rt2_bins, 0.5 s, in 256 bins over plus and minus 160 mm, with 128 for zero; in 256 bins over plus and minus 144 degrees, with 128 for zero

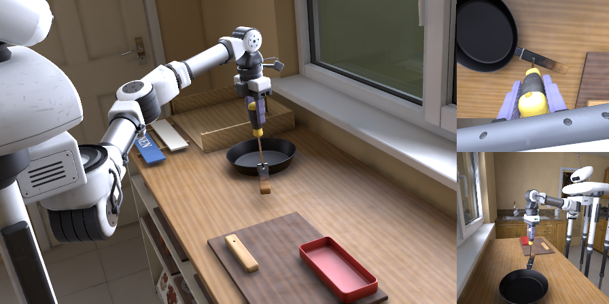R 830 319 228, 2 -1 -100, 5 -100 1, 32. Base. Camera 74 -891 760, 43 81 -40, 85 -52 -12

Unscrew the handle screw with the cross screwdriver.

0 127 127 123 128 128 116 201 128 128 128
